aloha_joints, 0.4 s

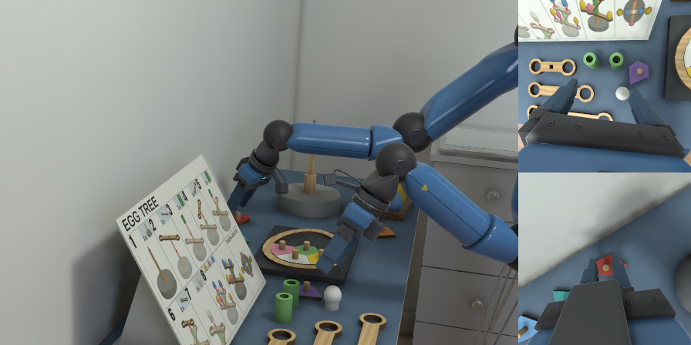R joints -17 43 50 -19 -69 40, 751 -83 54, 47 -17 -87, -34 -94 0, 28. L joints 20 -4 132 0 -100 152, 445 347 113, 44 16 -88, -10 -97 -23, 94. Torso joints 606. Base. Camera 264 1714 686, 23 -93 -28, -97 -25 5
[0.343, -0.076, 2.305, -0.002, -1.739, 2.644, 1.00, -0.293, 0.743, 0.881, -0.328, -1.209, 0.697, 0.30, 0.606, 0.000, 0.000, 0.000]

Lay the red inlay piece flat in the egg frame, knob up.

[0.343, -0.076, 2.304, -0.002, -1.739, 2.645, 1.00, -0.294, 0.745, 0.852, -0.331, -1.184, 0.706, 0.30, 0.606, 0.000, 0.000, 0.000]
